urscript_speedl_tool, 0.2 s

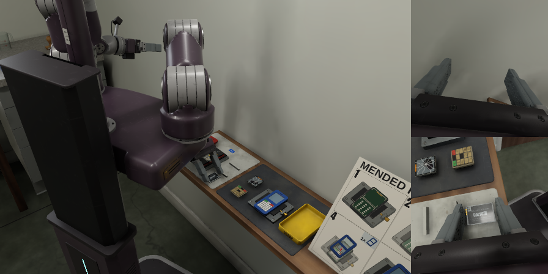R 22 802 917, 42 75 -51, -78 2 -62, 54. L -215 472 1281, 75 29 60, 66 -26 -70, 94. Base. Camera 821, 0 57 82, 100 0 0

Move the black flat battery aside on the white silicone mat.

speedl(in_tool([0.028, -0.001, -0.029, 0.00, 0.00, 0.00]), a=5) # right
rq_move(109) # right
speedl(in_tool([0.000, 0.002, 0.003, 0.00, 0.00, 0.00]), a=5) # left
rq_move(0) # left
set_base([0.000, 0.000, 0.00])
